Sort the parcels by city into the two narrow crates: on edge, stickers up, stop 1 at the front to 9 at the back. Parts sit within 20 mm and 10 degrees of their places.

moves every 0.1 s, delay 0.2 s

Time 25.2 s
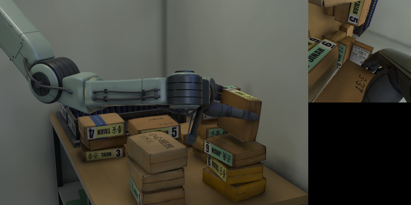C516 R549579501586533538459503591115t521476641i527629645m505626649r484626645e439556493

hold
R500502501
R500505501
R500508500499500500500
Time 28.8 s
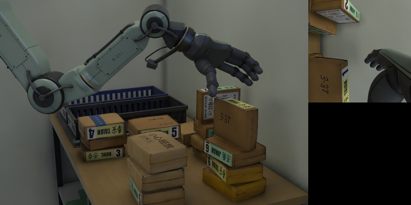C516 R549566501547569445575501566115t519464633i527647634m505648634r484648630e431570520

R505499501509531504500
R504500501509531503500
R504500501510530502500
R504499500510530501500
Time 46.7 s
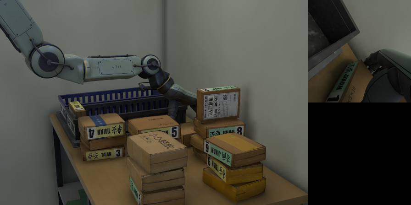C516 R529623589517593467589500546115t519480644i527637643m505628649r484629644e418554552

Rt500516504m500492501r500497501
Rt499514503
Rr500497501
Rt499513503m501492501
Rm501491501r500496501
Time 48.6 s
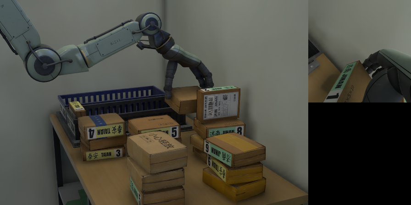C516 R523581578504600494590499544115t519487646i527631645m506629648r484624645e419556542

R482458461528502513500
R481465459528502513500
R481477459528502513500
R480489459529502514500t499508502
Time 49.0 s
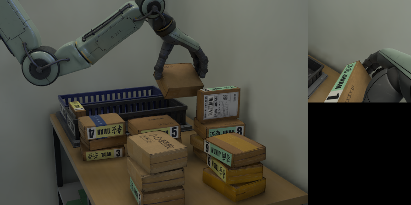C516 R514564562485593535591499541115t518487646i527631645m506629649r484624645e422555528

R480498460529502513500
R480504461529502512500
R481513464528502512500t501511502i500496501
R482524467525502510500
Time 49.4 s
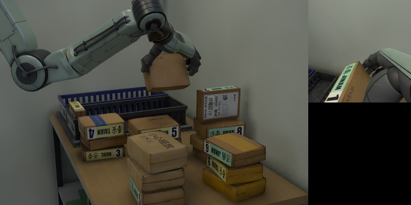C516 R506560548472569567592499539115t517485646i527630646m505628649r484624645e418557515

R487533477518501507500
R492538487510501505500
R497532495504500503500
R499521499t500508501i500493502m500487502
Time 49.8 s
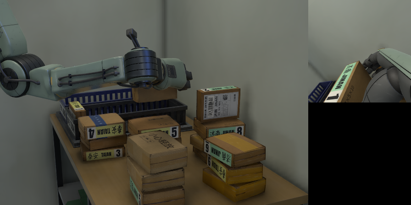C516 R499571537466539586593499537115t519487646i527631645m505629649r484624645e413558511

R500510500
hold
hold
R500502500
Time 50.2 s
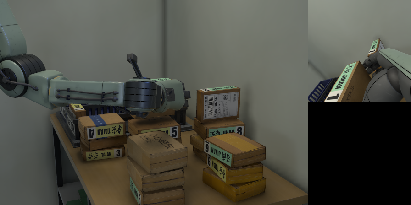C516 R499579536466537586593500537115t519487646i527630645m505629649r484624645e414557510

R500504499500501499500
R500507497501502499500
R500509495
R500508496501501500500
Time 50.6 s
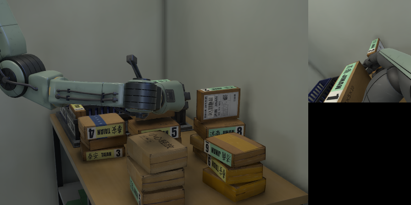C516 R499581535467537587594499535115t519487646i527630645m505629649r484624645e413558510

R500505498t500506501i500496501m500491501
R500503499t500502501i500499501m499497501
R500501500t499500500i499500500m499500500
R501500500t499500500i499501500m499501500r500501500
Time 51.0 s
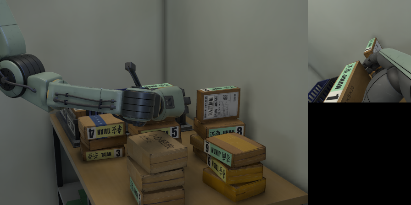C516 R499583534468536588594498535115t519486646i527630645m506629649r484624645e413557509

R501499500t500500499i499501499m499501499r500502500
Rr500502500
R500498500t500497498i500503497m500502498r500504499
Rt500493496i500508494m500507494r500508495
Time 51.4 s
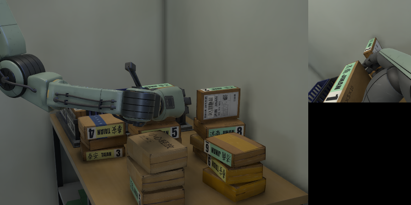C516 R499583534468536588594499535115t519484645i526632644m505631648r484626645e413557510

Rt500487493i501512492m500511491r500514491
R500500500t501490495m500510493r500510493
Rt497494497m500505496r500509494
Rt500498499i500501500
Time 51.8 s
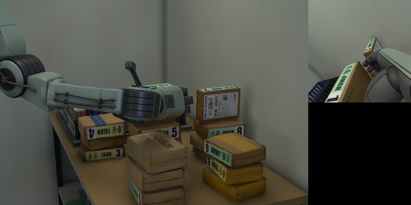C516 R499582534468536587594499535115t519472639i527643636m505641640r484639638e413557510

R500498500496500498500i500499502
R500495500490500497500i500498502
R499492501483500495500i500497502
R499489501477500492500t501500500i500498501
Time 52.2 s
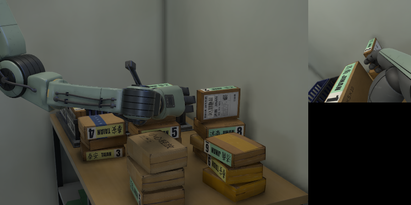C516 R500582534469541586594499535115t519470638i527644637m505642639r484643635e412558510

R499487503474500490500
R498487505473500490500
R497488508472499490500
R497490510471499490500
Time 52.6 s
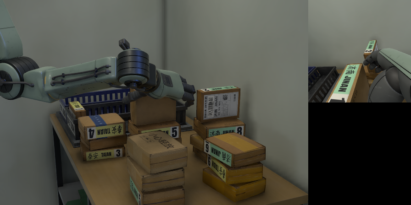C516 R499578534478576562594499534115t520470638i527642638m505642639r484643635e408561515

R496493511470500490500
R496495512470500489500
R496498512470499489500
R496501510471499490500
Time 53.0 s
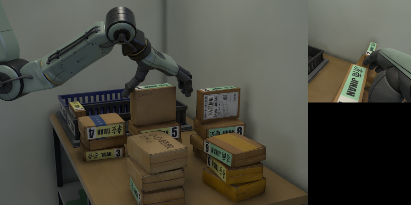C516 R498576537494598521594499535115t520470638i527642638m505642639r484643635e402563524

R497501507477500492500
R498501504485500494500
R499501501492500497500
R500501500497500499500
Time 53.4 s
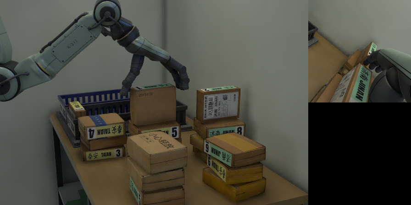C516 R497576539506599489593499536115t520470638i527642638m505642639r484643635e395565529

hold
R500500500
hold
R499500500500498501500
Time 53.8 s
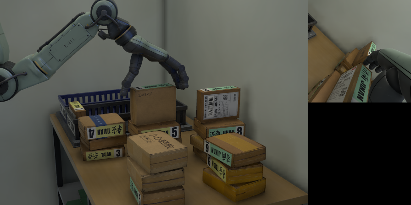C516 R497576539508598484593498536115t520470638i527642638m505642639r484643635e394565530

R499500500500495501500r500499500
R499500500500495500500t500504502i500496503m500497503r500496503
Rt500505503i500495504m500496504r500495504
Ri500495504m500495504
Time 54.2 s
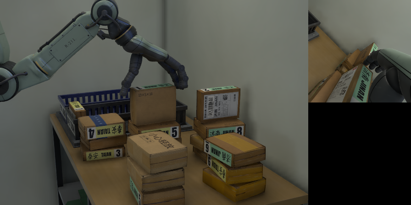C516 R497576539508598484591499541115t520472639i527640640m505641640r484641636e394565529

Ri500495504m500494504r500495504
Ri500494504m500494504r500495503
Rt500502501m500495504r500494503
R500500500t500503502i500499500m500495503r500494503
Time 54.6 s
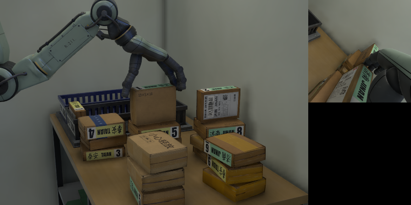C516 R497576539508598484591499541115t520475641i527635644m505634646r484634641e394565529

Rt500504502m500494503r500495503
R500500500500500501500t500504502m500494502r500496503
Rt500504502m500499500r500496502
Rt500504503r500495501
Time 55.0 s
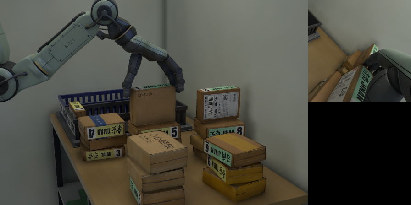C516 R497576539508598484591499541115t519480643i527634644m505629649r484628645e395565529

Rt500503502r500495501
Rt500506501i500495502m500496501r500500501
Rt500513502i500492503m500493501
Rt500517503i500489504m500491502r500502500
